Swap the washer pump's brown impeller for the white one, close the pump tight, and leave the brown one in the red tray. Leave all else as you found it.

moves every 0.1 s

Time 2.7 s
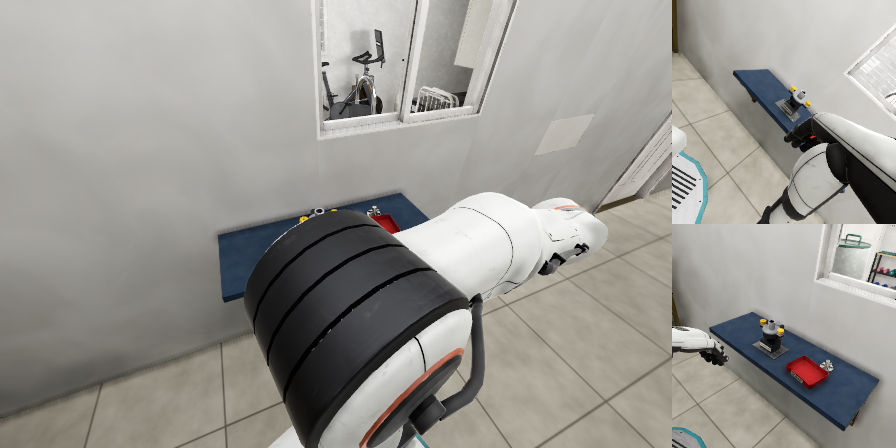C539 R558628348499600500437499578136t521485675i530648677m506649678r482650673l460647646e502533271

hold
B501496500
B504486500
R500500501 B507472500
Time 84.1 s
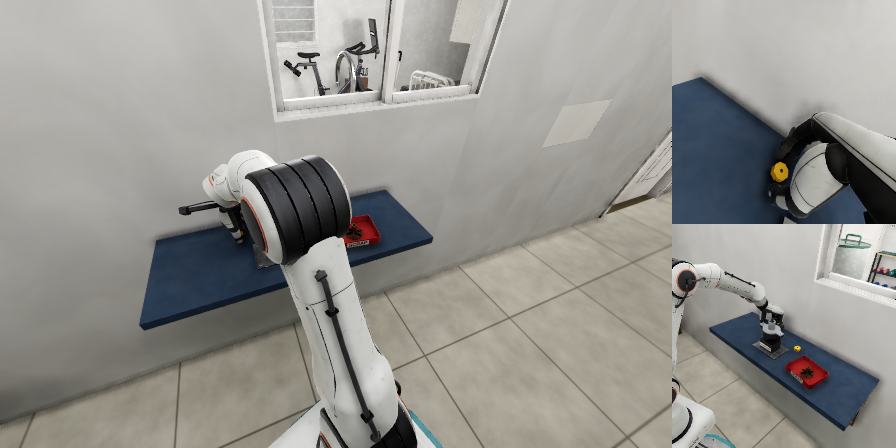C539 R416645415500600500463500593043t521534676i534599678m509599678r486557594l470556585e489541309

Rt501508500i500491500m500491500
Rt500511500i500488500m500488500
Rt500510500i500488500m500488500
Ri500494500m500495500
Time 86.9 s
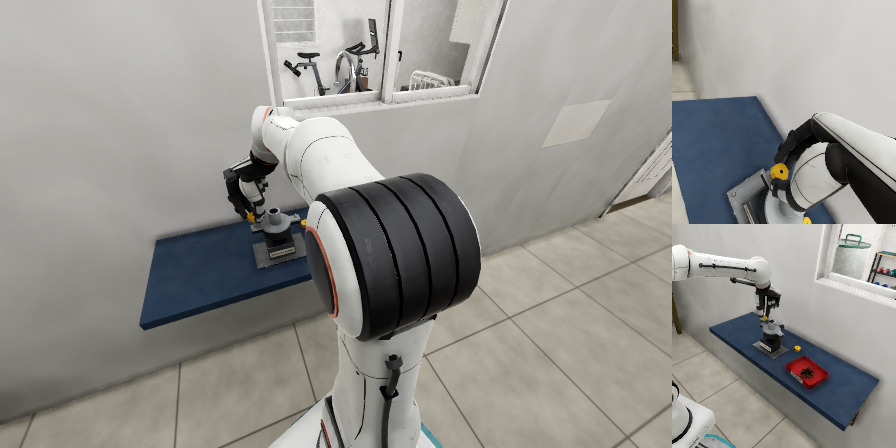C539 R440609396500600500422500562023t521544676i534588678m509588677r485560580l469559573e508532284

R498506499
R499507499
R500507499
R501508500
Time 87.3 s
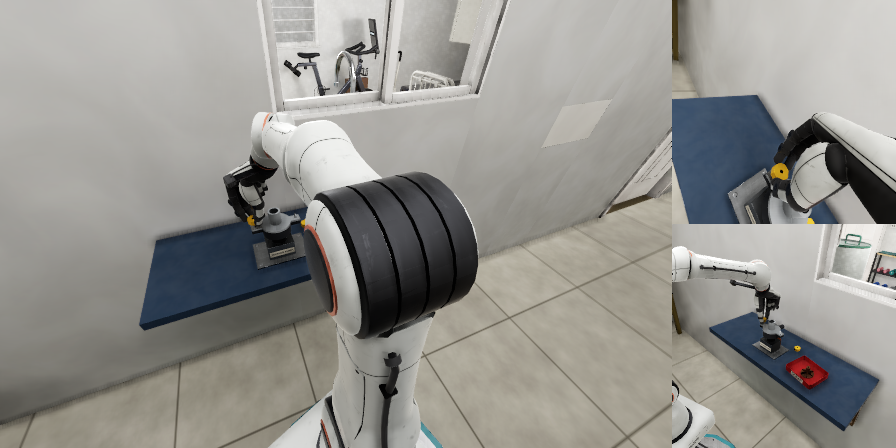C539 R440613395500600500422500562023t521544676i534588678m509588677r485560580l469559573e508532285

R501508500
hold
R501500499
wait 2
R501499499t501508498i499495499m500496499
Rt500499500i500499500m500499500
Ri500501500m500501500
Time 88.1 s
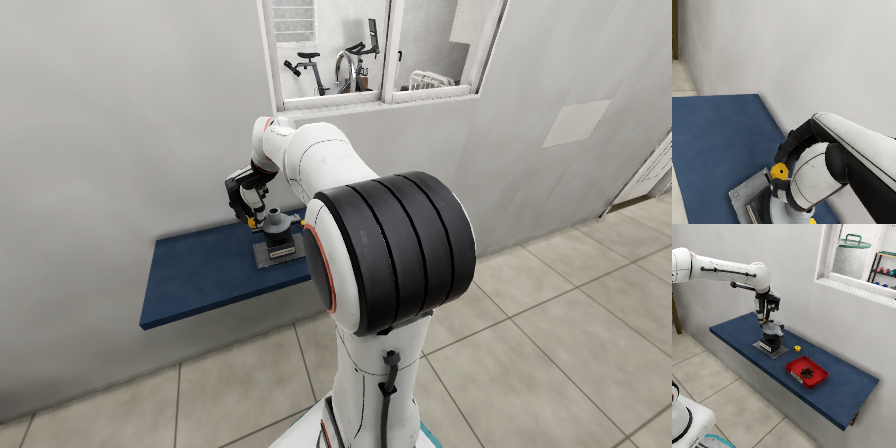C539 R440614396500600500422500562025t521542676i534589678m509589678r485560580l469559573e508532285

R501499499t500499500i500501500m500501500
Rt500498500i500502500m500502500
R500499499t500497500i500502500m500503500
R500499499500501500500t500492500i499510499m500509499r500499502l501498503
R502499502500507500500m500509499r500497509l500498504
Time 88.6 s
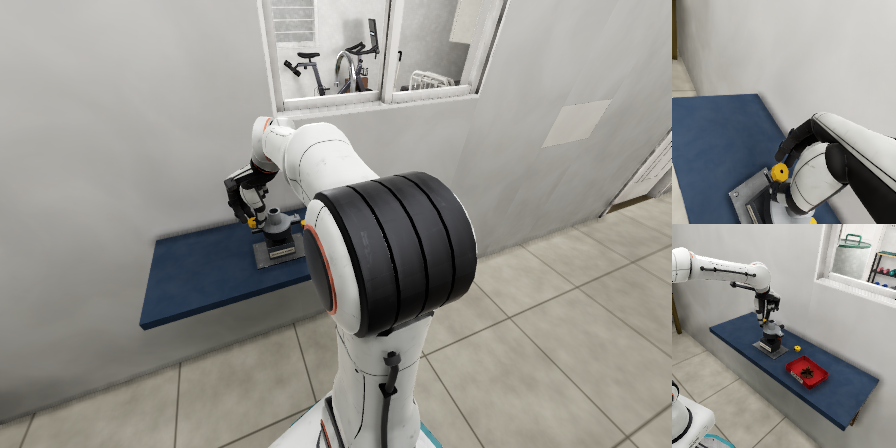C539 R440614396500600500423500564039t521537676i534596678m509597677r486559582l469558574e508532285

R503500505501514500500i500506500m500505500l501497508
R501500507501518500500r500499504l500499505
R499499508500519500500r500500503l501500504
R499498507501519500500i500499500r500500503l501500502
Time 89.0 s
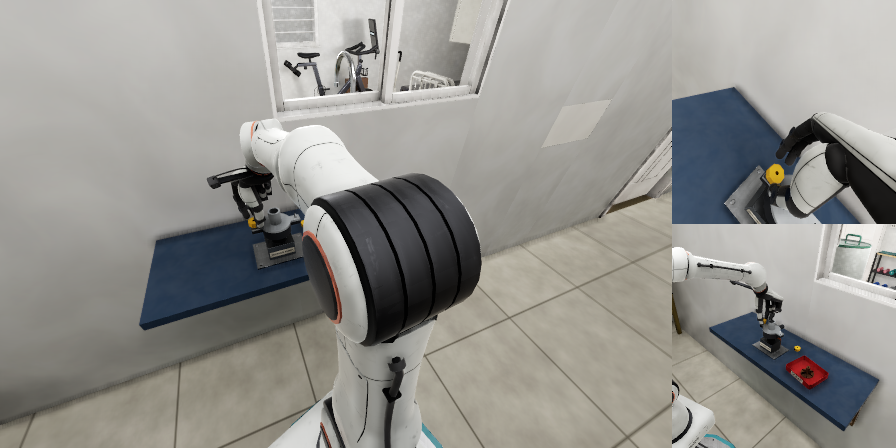C539 R440614399500600499443501582045t521534676i534600678m509599678r486557589l469557581e508532284

R499499504501519500500l501500502
R494499500501518500500r500500503l500500502
R488499499501517500500t502502500r500500503l500500502
R483499504501511500500t503504500
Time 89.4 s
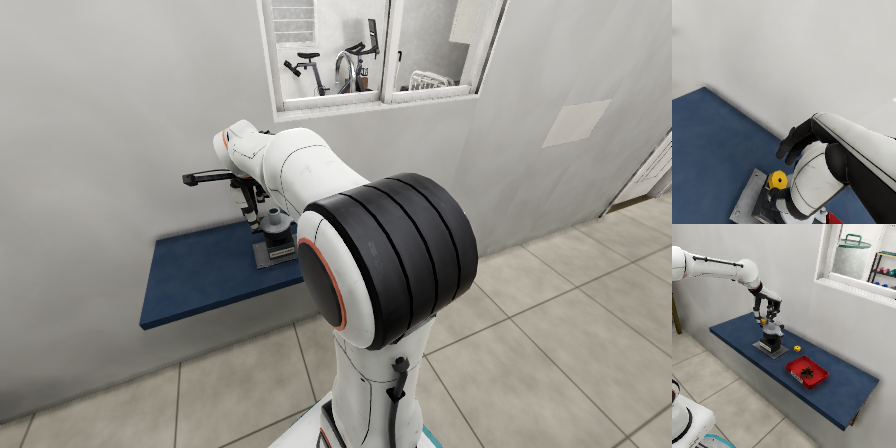C539 R437614399500600500467500594050t519528677i534599678m509599678r486557593l469556584e507532283

R483499511t504507500l501499501
R490500518t503511499l501499501
R499500523t500514499
R511500519t495511498
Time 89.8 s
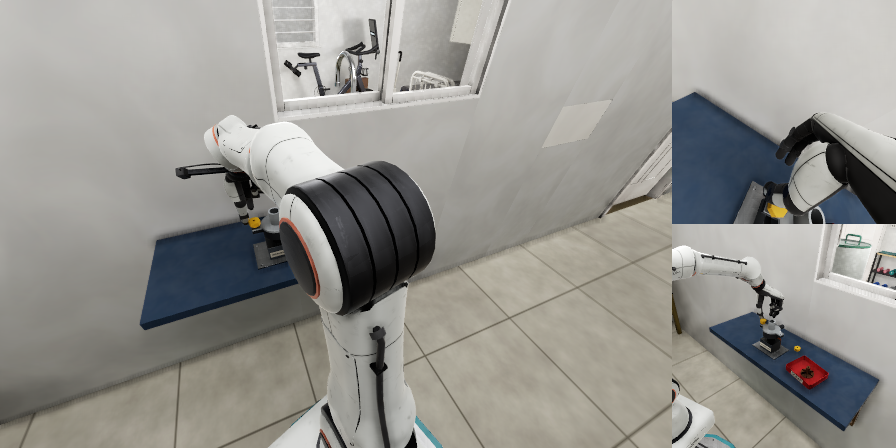C539 R433614406500600499468501595042t530536677i534599678m509599678r486557594l470555585e503533290

R521500512t492508499
R524500500t490500499
R520500488t493495501
R511500481t495492501
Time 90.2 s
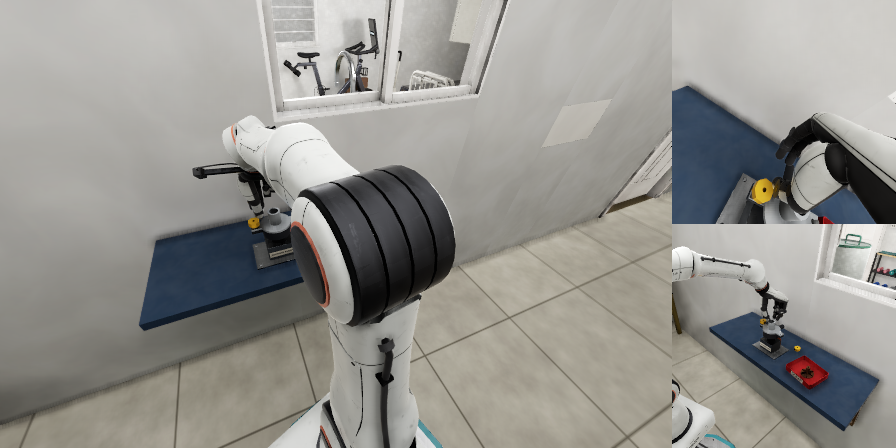C539 R441614406500600500468500595033t518545674i534599678m509599678r486557594l470555585e505533287

R502500478t498488502
R491500482t502487502
R482501487t508488503
R479501498t511495502
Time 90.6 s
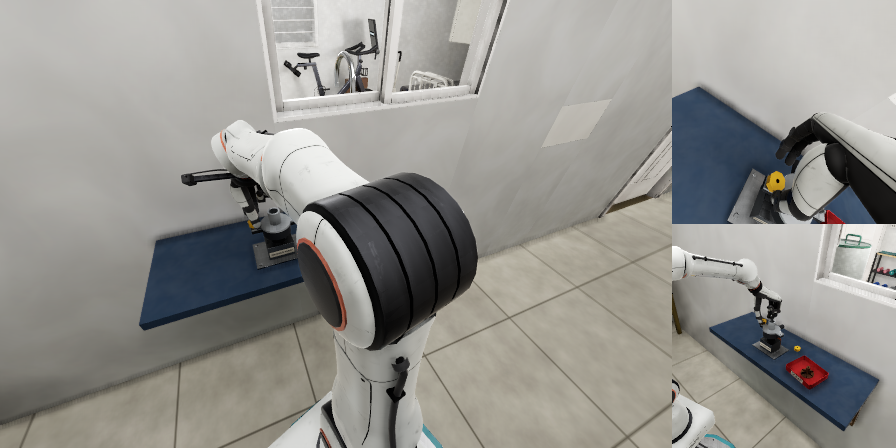C539 R437614400500600500468500595052t514525677i534599678m509599678r486557594l470555585e507532283

R481502509t512502501
R489502517t510508500
R499502522t504511499
R511502519t499513498
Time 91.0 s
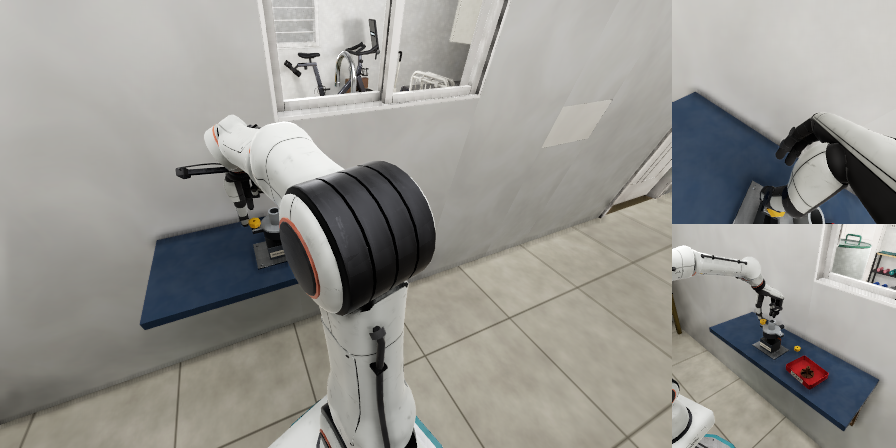C539 R433614407500600499468501595049t532529677i534599678m509599678r486557594l470555585e503533290

R520502513t494512498
R522501500501493500500t491505499
R518500487501485500500t489498501
R508501478500481500500t489491502
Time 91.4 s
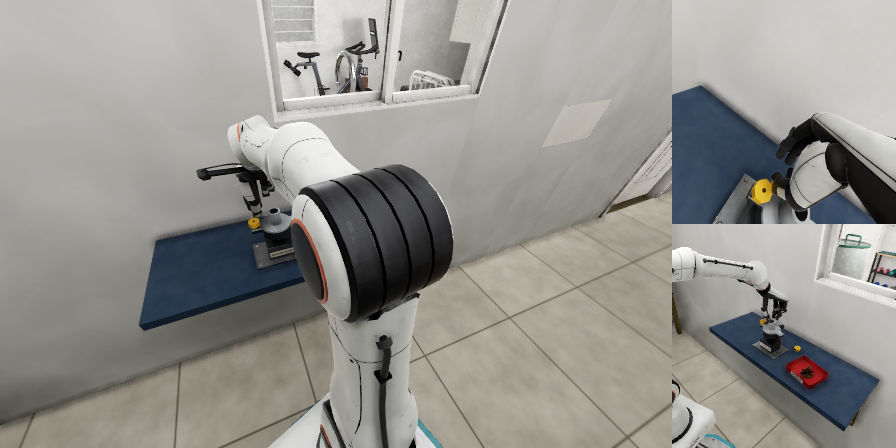C539 R440615406500600501456499590028t521550673i534599678m509599678r486557594l470555585e505533288

R499500473500480500500t492482504
R497501474499480500500t499482503
R500502478499481500500t507484503
R502502488499482500500t507491501
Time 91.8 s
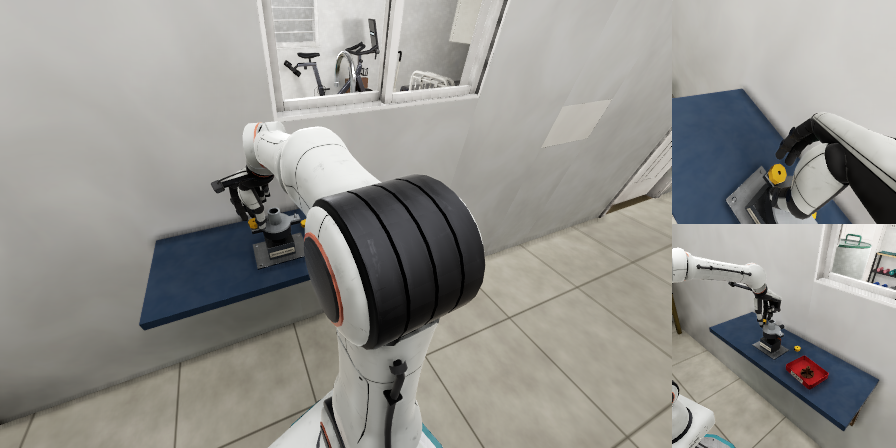C539 R440615396501600501431500573048t518529677i534599678m509599678r486557594l470555585e508532283

R503499495499482500500t504501500
R502499498499488501500t503505500
R501499499499496501500
hold
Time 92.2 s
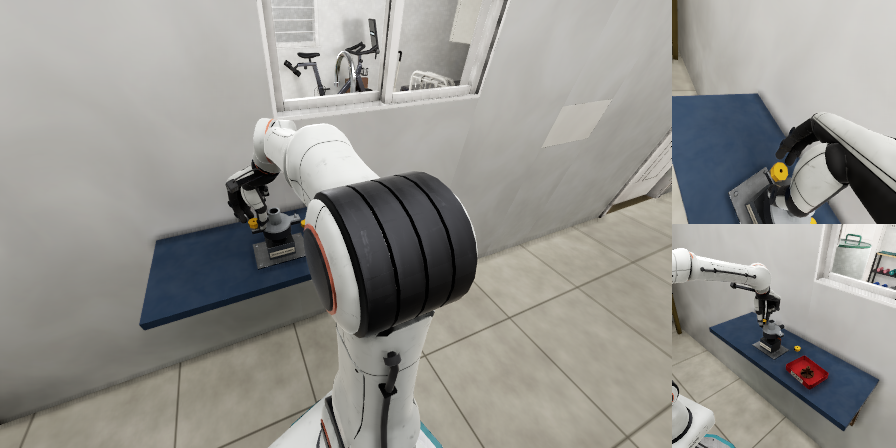C539 R440615396500600500422500562045t521533677i534599678m509599678r486557594l470555585e508532285

hold
R501500502500508500500
R502500505500516500500
R501499508500518500500
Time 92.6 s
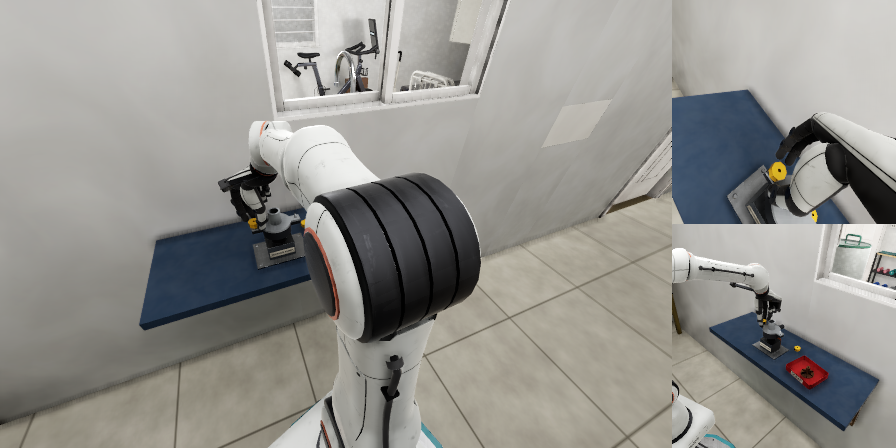C539 R440615397500600499432501574044t521533677i534599678m509599678r486557594l470555585e508532284

R501498511501519500500
R500498508501519500500
R499499503501519500500
R495499499501519500500t500502499
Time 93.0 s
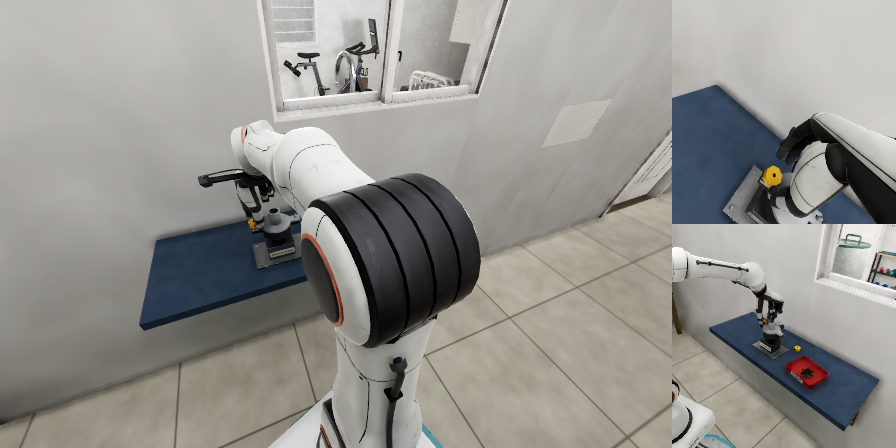C539 R440615400500600499457501590047t519531677i534599678m509599678r486557594l470555585e508532283

R490499497501517500500
R485499499501510500500t503505499
R482498505t504508499
R486499512t504510499
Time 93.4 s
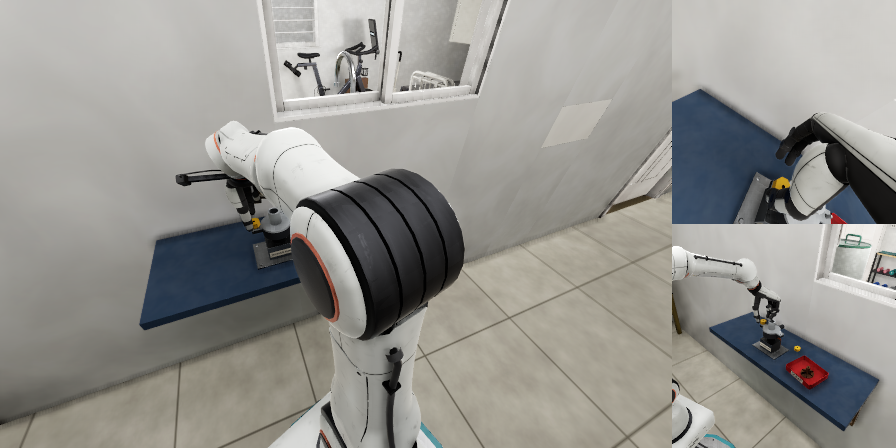C539 R434615401500600500469500595052t522526677i534599678m509599678r486557594l470555585e506533285

R492499517500498499500t502512499
R498499520501492499500t500515498
R503499520501486500500t498520497
R503499518501482501500t493524497
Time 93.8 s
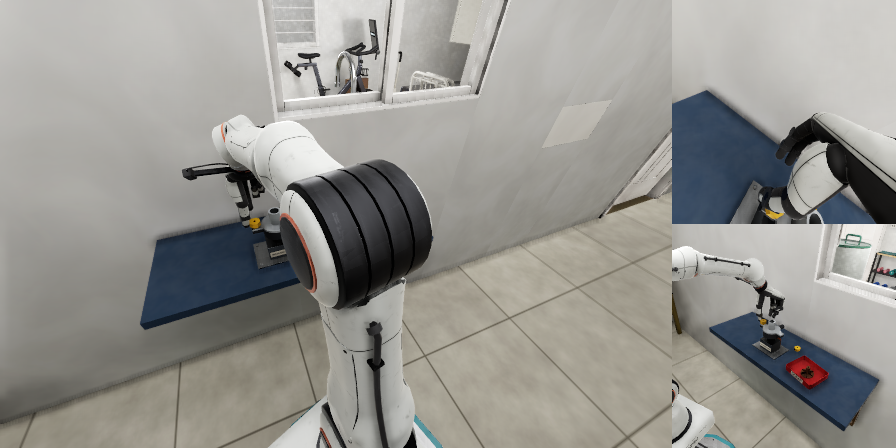C539 R433615407500600499457501590049t535529677i534599678m509599678r486557594l470555585e503534291

R500499513502480501500t490524497
R489500494501479500500t489508498
R479499475500480500500t498494501
R488499465500481501500t499489502
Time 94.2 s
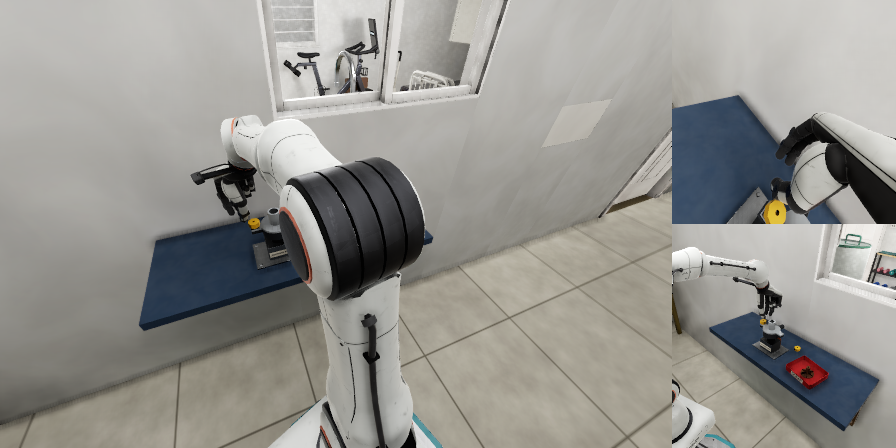C539 R427615402501600500432501573037t521541675i534599678m509599678r486557594l470555585e502534293

R507499463500481501500
R524499472500481501500t500495501
R532499487499481501500
R528500502498481500500
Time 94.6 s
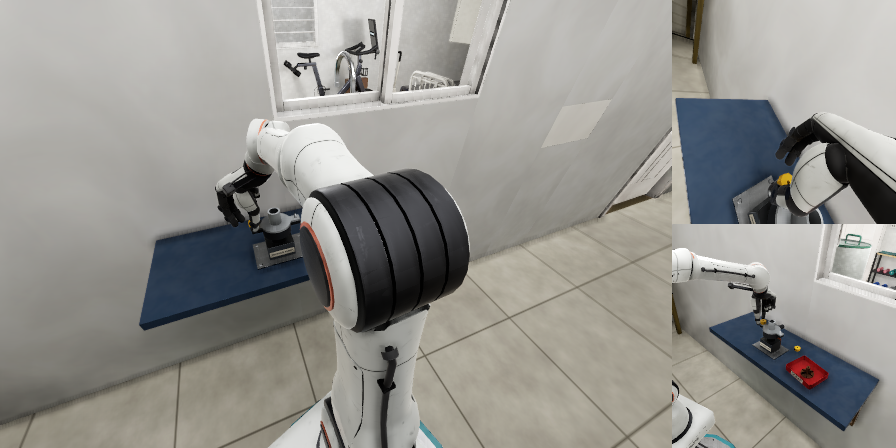C539 R436615393500600501413499550044t521534677i534599678m509599678r486557594l470555585e507533286

R520500511498483500500
R511500509499489500500
R504499503499496500500
hold
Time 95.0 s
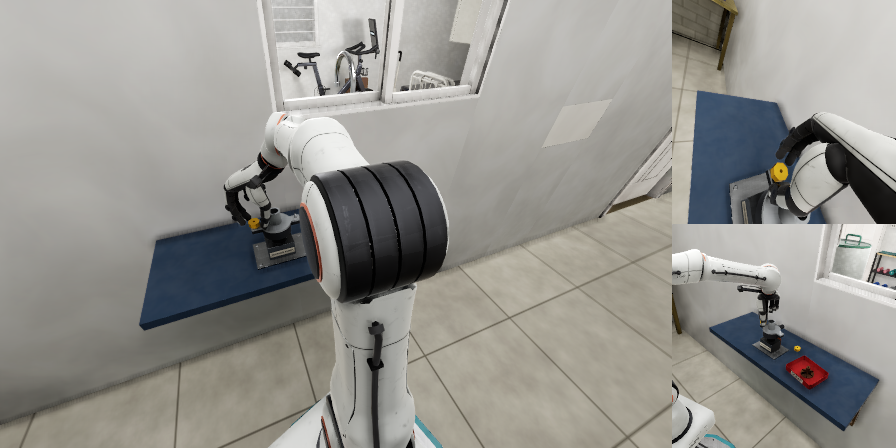C539 R440615396499600500407499538044t521534677i534599678m509599678r486557594l470555585e506533291

hold
R501500499
hold
R501500499
hold
R501500499
hold
R501499499
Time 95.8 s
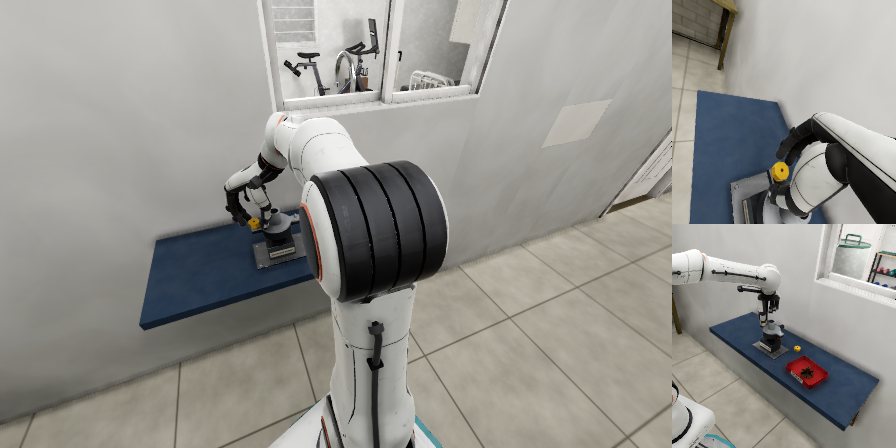C539 R440615396500600500408500538044t521534677i534599678m509599678r486557594l470555585e506533292

hold
Rt500507500i500494500m500495500
Rt500512500i500489500m500489500
Rt500513500i500488500m500488500
Rt500512500i500488500m500488500
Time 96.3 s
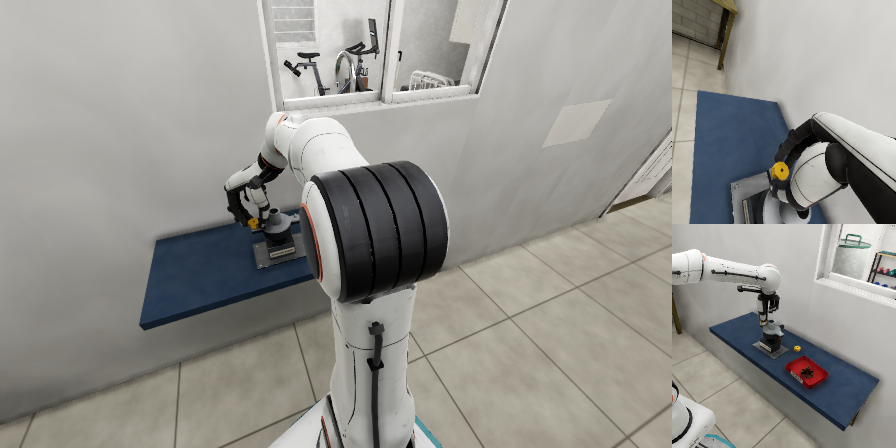C539 R440615395500600500408500538025t521544677i534590678m509591679r486557594l470555585e506533291

Rt501505498i499498499m500497498r500500499l500500499
Rt502519493i498492496m500492495r500500496l500501497
Rt504533487i497486494m499486492l501501496
Rt503526490i498488495m499487494r500500496l501501496
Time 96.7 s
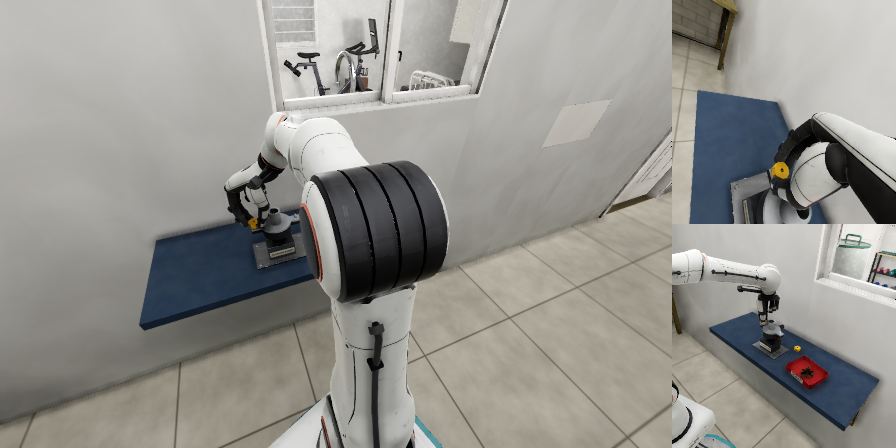C539 R440615395500600500408500538022t522546676i534588678m509591678r486557591l470556582e506533291

R500499499500506500500t502523492i498489496m499488495r500500496l501501496
R500498500500517500500r500501496
R501498500501524500500r500501496l501501497
R501498500501525500500t504523492i498490497r500501496l500501497
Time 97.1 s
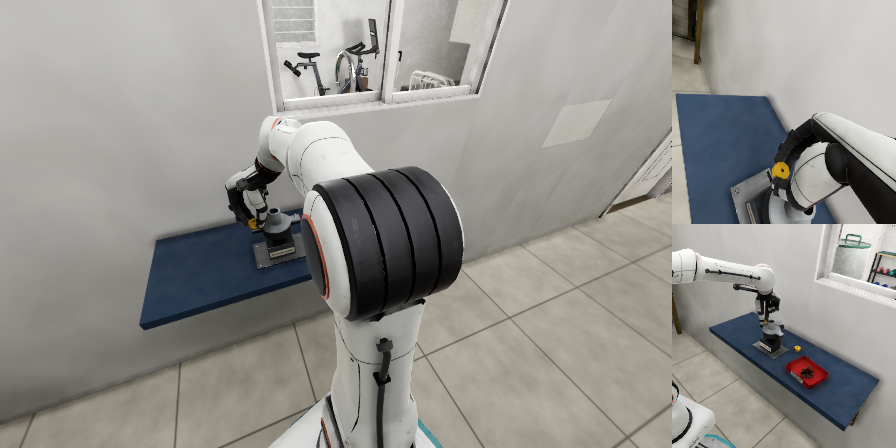C539 R440615395500600499418500557022t520546676i534588677m509591678r486558586l470557577e508533286

R501498500501524500500t505525492i498489497m500486495r500501496l500501497
R501498500501524500500t506523492i498490497m500487495r500501496l500501497
R501498500501525499500t507526491i497489497m499485494l500501497
R501498500500524499500t507530489i497487496m499483493r499502498
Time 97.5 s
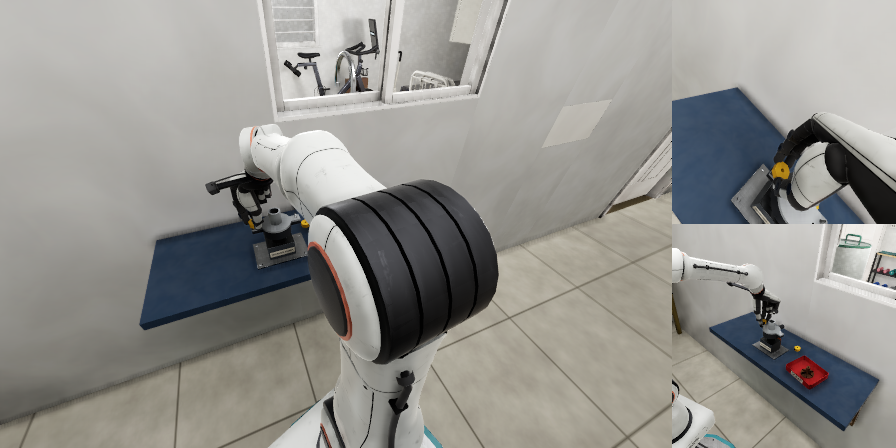C539 R440616395500600500444500583022t518546676i534587677m509592678r486559581l469559573e509532281

R502498500500524500500t509533487i497485495m499481492r499502498
R502498501501524500500i497486495
R502498501500526499500t511533487r500501499
R503498501500528499500
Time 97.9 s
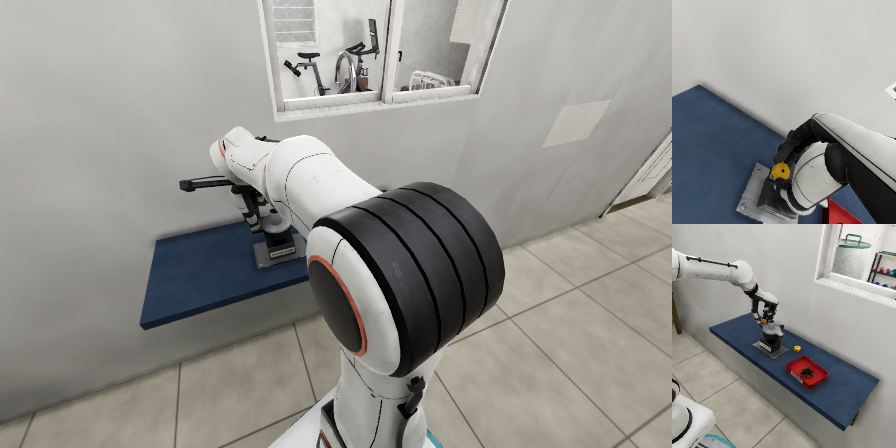C539 R440616395499600500477500597021t515547675i534586677m510592678r486560580l469559572e509532280

R503498501500529499500
R504498501500529499500t515533487m498480491
R504498501500528499500
R505497500500519499500t518533487
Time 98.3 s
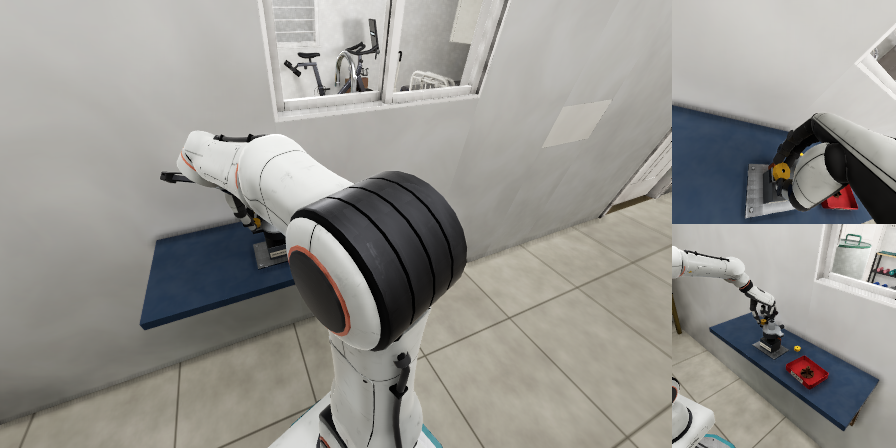C539 R439616395499600501517500598019t513547675i534585677m509592678r486561580l469559572e506532284

R505497500500509499500
R505497500499504499500t520533487m498480491
hold
Rt517528490i497490496m499482493
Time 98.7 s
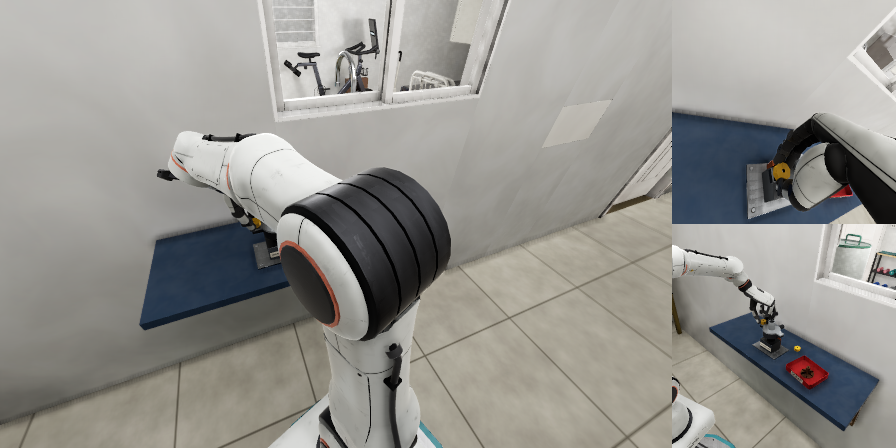C539 R439616395500600501523500597019t513548675i535585677m509592677r486561580l469559572e504533285

Rt508512497i499496499m500493498
Rt500499500i500501500m501501500
Rt500499500m500501500
R505497500t500499500i499502500m500502500
Rt501498500i499503500m500502500
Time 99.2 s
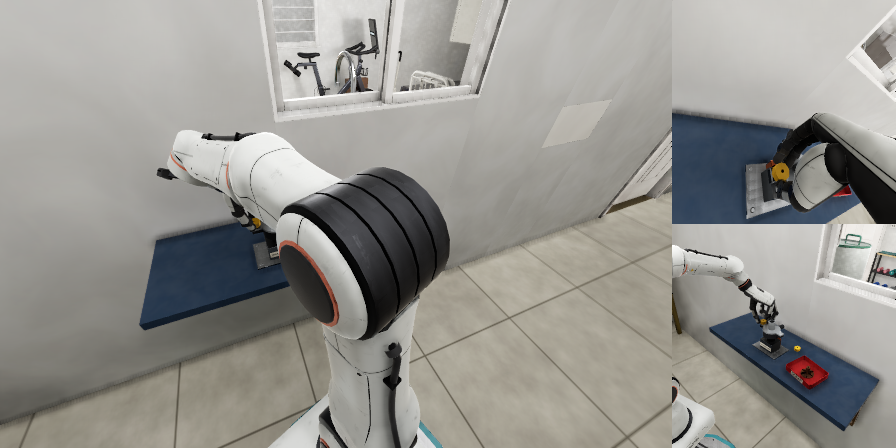C539 R439615395500600501524500597024t512545675i535587677m509594678r486561580l469559572e504533285

Rt501496500i499505500m500504500r500500501l500500501
Rt505488501i500511500m500508500r500497504l500499502
Rt507490501i499512500m500505500r500497509l501497507
Rt506494501i499507501m500502500r500499506l501498504
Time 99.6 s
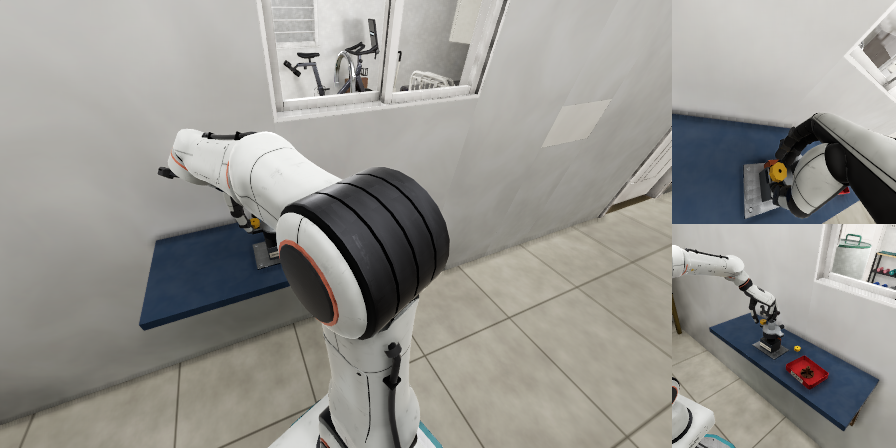C539 R440615396500600500525500597045t518534676i534600677m509601678r486558586l469557577e504533285

Rt504499501m500498500r500499503l501498507
R501494499t502500500i500499500r500500503l501499506
R501485500i500499500m500499500
R502472501500496500500t501500500r500500503
